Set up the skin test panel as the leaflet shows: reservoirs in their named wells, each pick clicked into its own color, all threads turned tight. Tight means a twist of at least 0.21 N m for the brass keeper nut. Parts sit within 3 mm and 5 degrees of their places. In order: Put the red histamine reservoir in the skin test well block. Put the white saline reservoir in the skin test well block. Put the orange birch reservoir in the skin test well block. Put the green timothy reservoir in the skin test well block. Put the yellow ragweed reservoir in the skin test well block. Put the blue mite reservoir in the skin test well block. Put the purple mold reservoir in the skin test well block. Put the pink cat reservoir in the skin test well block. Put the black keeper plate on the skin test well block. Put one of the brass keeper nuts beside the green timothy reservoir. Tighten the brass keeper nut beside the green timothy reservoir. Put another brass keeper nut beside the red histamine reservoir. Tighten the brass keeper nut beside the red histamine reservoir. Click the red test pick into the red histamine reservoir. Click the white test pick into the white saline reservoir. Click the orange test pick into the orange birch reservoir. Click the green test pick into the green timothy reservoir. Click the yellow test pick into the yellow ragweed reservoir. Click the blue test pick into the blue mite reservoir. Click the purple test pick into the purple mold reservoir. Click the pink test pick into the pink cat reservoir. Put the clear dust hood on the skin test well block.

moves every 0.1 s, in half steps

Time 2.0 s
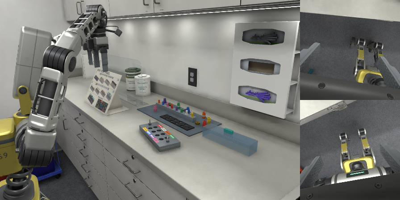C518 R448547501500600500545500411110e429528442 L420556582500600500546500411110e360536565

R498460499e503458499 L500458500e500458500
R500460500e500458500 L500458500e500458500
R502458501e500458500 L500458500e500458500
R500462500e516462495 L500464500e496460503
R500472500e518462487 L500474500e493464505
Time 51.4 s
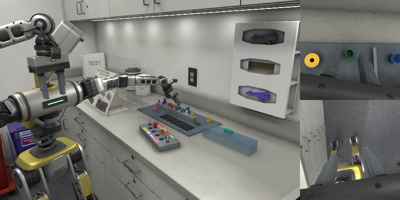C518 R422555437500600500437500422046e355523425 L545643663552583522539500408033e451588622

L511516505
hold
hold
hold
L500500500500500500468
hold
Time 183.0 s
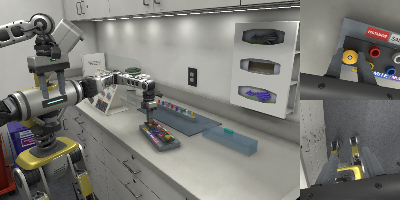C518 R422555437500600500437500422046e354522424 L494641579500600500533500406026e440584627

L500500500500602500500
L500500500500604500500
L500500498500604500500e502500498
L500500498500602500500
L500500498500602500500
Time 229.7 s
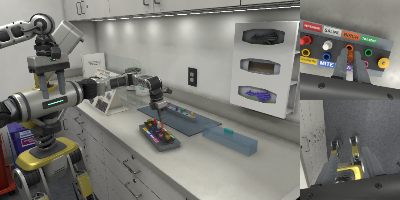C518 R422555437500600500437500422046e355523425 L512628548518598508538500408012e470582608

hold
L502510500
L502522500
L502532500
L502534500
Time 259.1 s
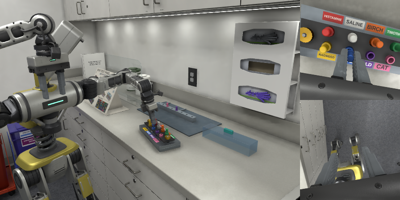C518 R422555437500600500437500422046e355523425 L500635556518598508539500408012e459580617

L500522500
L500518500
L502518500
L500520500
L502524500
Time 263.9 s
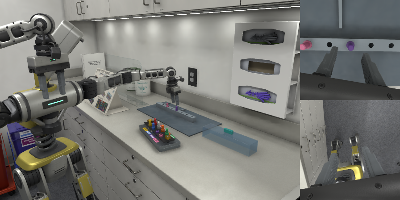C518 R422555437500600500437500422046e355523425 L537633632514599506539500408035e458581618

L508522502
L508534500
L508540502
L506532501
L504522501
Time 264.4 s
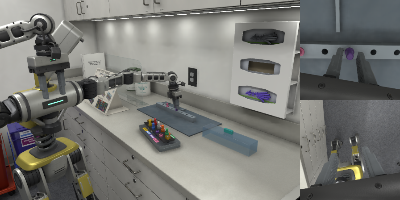C518 R422555437500600500437500422046e355523425 L539641632514599506539500408027e461581616

hold
L500502500
hold
L500500500500500500474
hold
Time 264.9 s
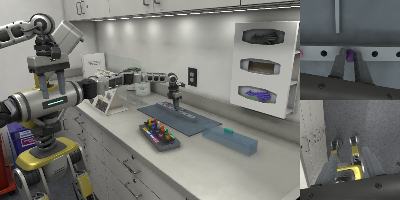C518 R422555437500600500437500422046e355523425 L539642632514599506539500408018e461582616

hold
hold
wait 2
L500488500
L500470500
L500442500
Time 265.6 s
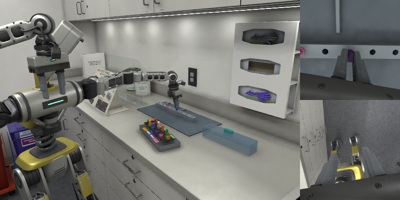C518 R422555437500600500437500422046e355523425 L539639632514599506539500408012e461581616

L497422497
L491416477
L482426455
L471452428
L464482408e471504520
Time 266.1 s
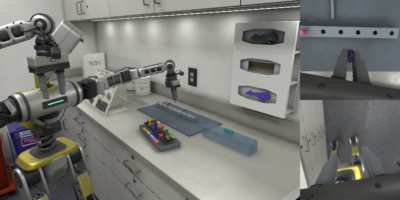C518 R422555437500600500437500422046e355523425 L535620620515599506539500408012e457580619

L459498399e476506517
L458500394e485506513
L458502394
L458502394
L458502396
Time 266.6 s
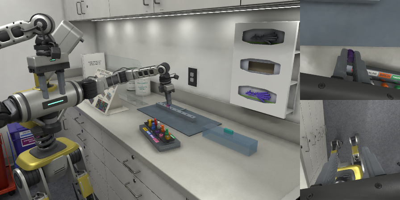C518 R422555437500600500437500422046e355523425 L523620592515599506539500408012e453581621

L458502394
L458502394
L458502394
L460502395
L460502397
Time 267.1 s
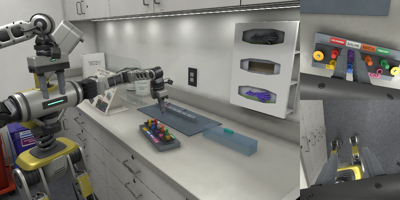C518 R422555437500600500437500422046e355523425 L512620563514599506539500408012e460581617

L461502399
L464506408
L472524432
L485540460
L494538482
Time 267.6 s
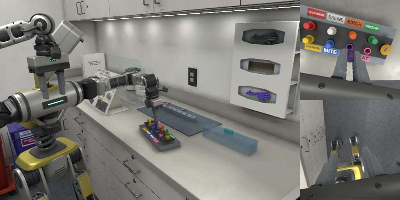C518 R422555437500600500437500422046e355523425 L505626545514599506539500408012e470581608

L499526496
L500514502
hold
L500500500
hold
L500500500
L500510500
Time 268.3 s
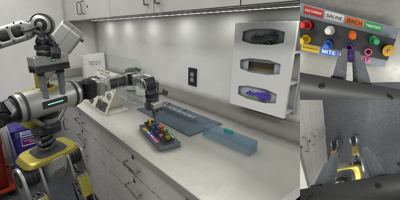C518 R422555437500600500437500422046e355523425 L505628545514599506539500408012e470582608

L500522500
L500530500
L500534500
L500530500
L500522500
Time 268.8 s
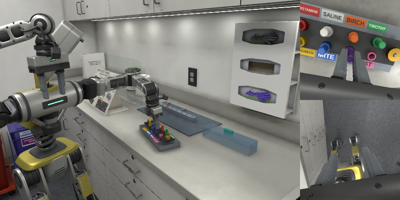C518 R422555437500600500437500422046e355523425 L505636545514599506539500408012e470582608

L500518500
L500518500
L500520500
L500524500
hold
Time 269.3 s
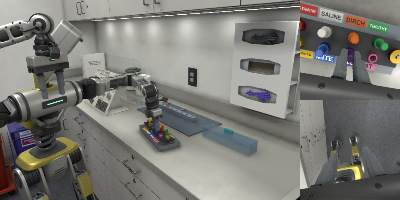C518 R422555437500600500437500422046e355523425 L505638545515599506539499408012e470583608

hold
L500514500
L500506500
L498498500
L498492500
L500490500
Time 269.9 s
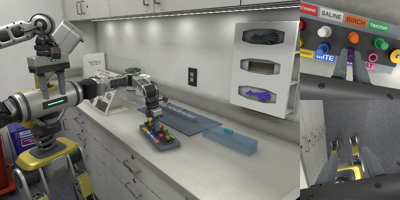C518 R422555437500600500437500422046e355523425 L505638545514599506539500408012e470583608

hold
hold
L500492500500500500515
hold
hold
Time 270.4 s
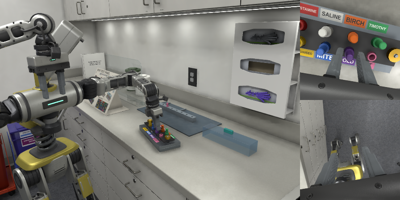C518 R422555437500600500437500422046e355523425 L505637545514599505539500408027e470582608

hold
hold
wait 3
L500488500
L500470502
L501446506
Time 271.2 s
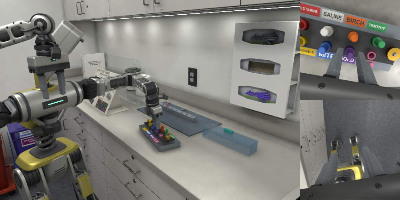C518 R422555437500600500437500422046e355523425 L505635545513599506539500408027e470582608

L504432519
L508446553
L515470587
Re498500500 L517488604e437502551
L519498607500500500520
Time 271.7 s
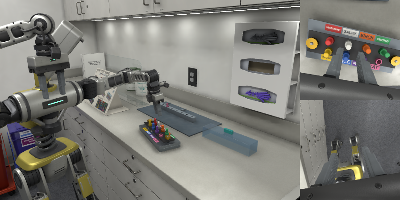C518 R422555437500600500437500422046e355523425 L508622562513599506539500408027e460581617

L519500605
L517502606
L517500606
L519500607
L519500607e463504516
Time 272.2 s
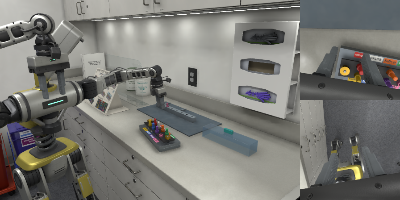C518 R422555437500600500437500422046e355523425 L513622591513599505538500408047e445581625

L519500607e473506512
L519500607e480504508
L519500607e487502505
L517500604
L519500605
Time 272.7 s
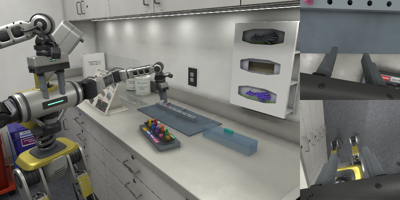C518 R422555437500600500437500422046e355523425 L518622620513599505539499408047e440582627

L519500607502500498500
L519500605
L518506601
L517514590
L513532560
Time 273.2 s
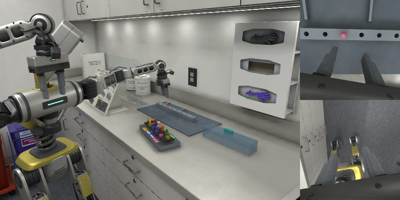C518 R422555437500600500437500422046e355523425 L522624648514599505538500408047e446581624

L507546530
L506540512
L502526502
L500512500
hold
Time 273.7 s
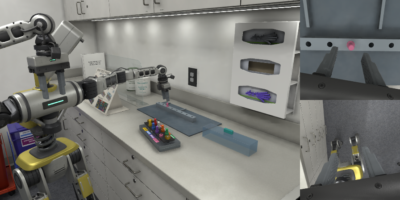C518 R422555437500600500437500422046e355523425 L523632652514599506538500408047e448582624

hold
L504512499500500500480
L508524500
L510534500
L510540502
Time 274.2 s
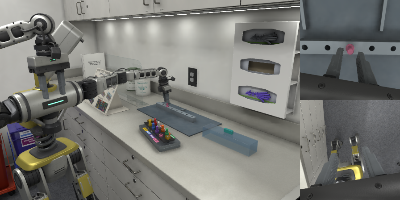C518 R422555437500600500437500422046e355523425 L524637652514599506538500408027e450582623

L506534501
L504522501
L502510500
hold
L500500500
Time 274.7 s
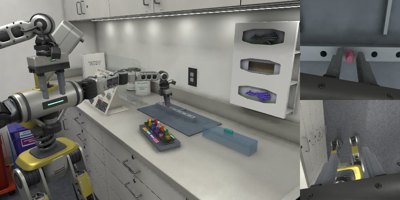C518 R422555437500600500437500422046e355523425 L525642653514599506539500408027e451583622

L500500500500500500474
hold
hold
hold
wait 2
L500486500
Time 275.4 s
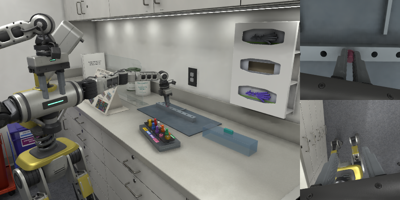C518 R422555437500600500437500422046e355523425 L525642653514599506539500408012e451583622

L500468500
L500442500
L499420496
L496416474
L493428449e483502511
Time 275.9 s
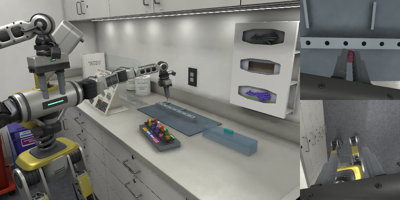C518 R422555437500600500437500422046e355523425 L525624649514599506538500408012e450581623

L490456420
L486482398
L484498390
L484502388
L485502386
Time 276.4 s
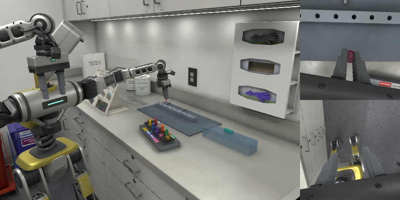C518 R422555437500600500437500422046e355523425 L521620621514599507539501408012e444582626

L485502386
L485502386
L485502386
L485500386
L484500388e539502482
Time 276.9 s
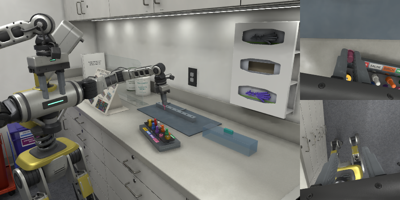C518 R422555437500600500437500422046e355523425 L517620590514599506539500408012e448581624

L484502388e548502476
L484502388e552502471
L486500388
L486500388
L486500390
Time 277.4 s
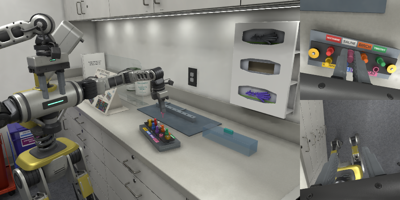C518 R422555437500600500437500422046e355523425 L513620559514599506539500408012e463581615

L484500390
L486502390
L488506399
L490524426
L494540456e516502473
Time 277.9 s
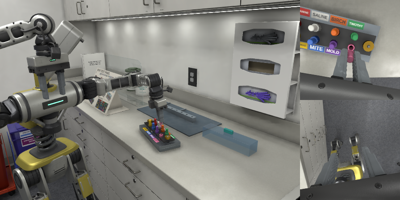C518 R422555437500600500437500422046e355523425 L510622535514599506539501408012e478581598

L498538481e506502491
L499526496
L500514500
hold
hold
hold
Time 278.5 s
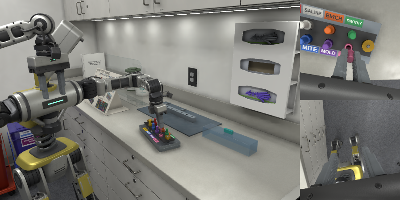C518 R422555437500600500437500422046e355523425 L510628533514599506539500408012e478582597

L500510502
L499522504
L499532504
L500534502
L500530500
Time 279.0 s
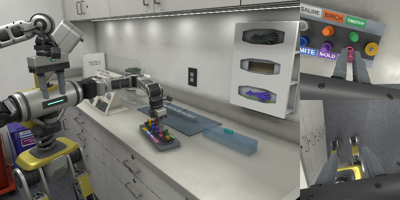C518 R422555437500600500437500422046e355523425 L510634534514599506539500408012e478583598

L500522500
L502518500
L502518500
L500520500
L502524500
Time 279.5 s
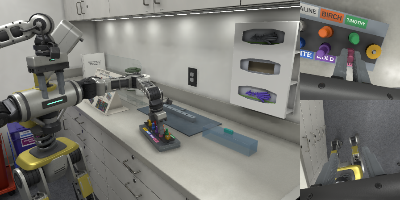C518 R422555437500600500437500422046e355522425 L510638533515599506539499408012e478584598

L502524502
L502522502
L502514502
L500506502
L500498502
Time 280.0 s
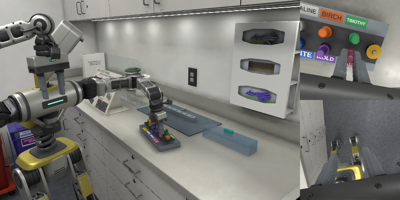C518 R422555437500600500437500422046e355523425 L510638533514599506538500408012e478584598

L500492500
L500492500
hold
hold
L500492500500500500515
hold
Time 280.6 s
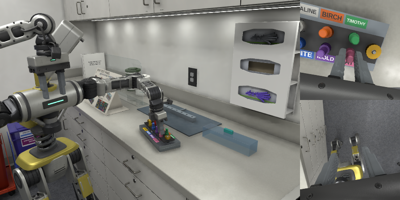C518 R422555437500600500437500422046e355523425 L510638533514599506538500408017e478584598

hold
L498500500
hold
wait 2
L500492500500500502520
L498482500499500506500
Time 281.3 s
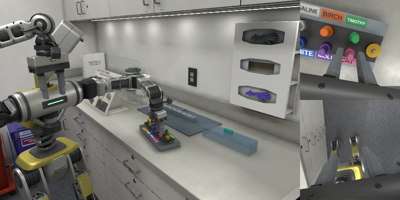C518 R422555437500600500437500422046e355523425 L510636533513599506539500408029e478583598

L496466499496500509500
L496452499493500513500
L498450500495500513500
L498458500495500513500
L498472498496500509500
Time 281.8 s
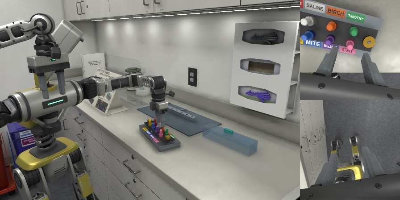C518 R422555437500600500437500422046e355523425 L509625533502600501539500408047e478582598

L498482500499500506500
L498492500
hold
hold
hold
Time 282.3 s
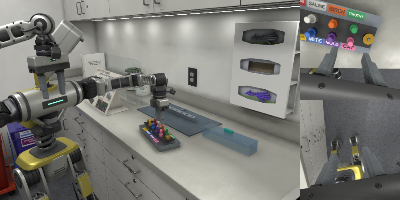C518 R422555437500600500437500422046e355523425 L508622533500600500539500408047e479581597

B500500495
B500500481
L500500498 B500500464
R498500498 B500500450
B500500443
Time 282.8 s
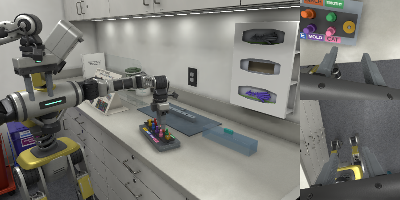C518 R412555431500600500428500430046e345523427 L509622516500600500527500404047e486581586

R498500500 B500500445
L500500500 B500500455
B500500472
B501500489
R504500502 L502500504 B508500499
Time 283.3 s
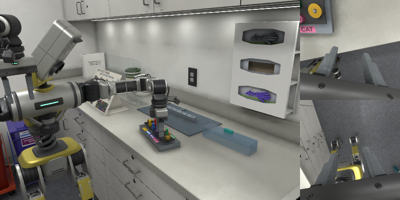C518 R401555427500600500421500439046e332523431 L508622500500600500516500401047e494581569

B518500502
R504502496 B530500501
B541500500
B550500499
B557500499
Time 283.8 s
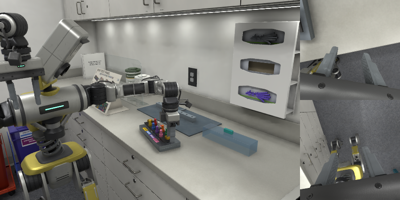C518 R412555413500600500421500439046e344523417 L518622487500600500516500401047e504581556

B562500500
B564500500
B565500500
B563500500
B560500500
